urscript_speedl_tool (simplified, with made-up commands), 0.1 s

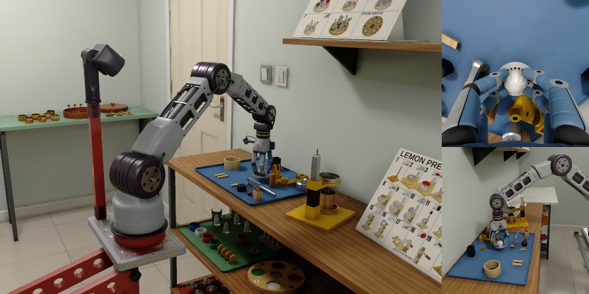R 181 581 1747, 0 100 0, 47 0 88, 20, tips 18 -18 147, 18 18 146, -18 20 147, -18 -20 147. Base. Camera 1449, 0 26 96, 100 -1 0

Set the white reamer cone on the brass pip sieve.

speedl(in_tool([-0.072, -0.087, -0.119, -0.03, 0.08, -0.56]), a=5)
rq_move(244)
set_thumb([0.000, 0.000, 0.000])
set_index([0.000, 0.000, 0.000])
set_middle([0.000, 0.000, 0.000])
set_ring([0.000, 0.000, 0.000])
set_base([0.000, 0.000, 0.00])
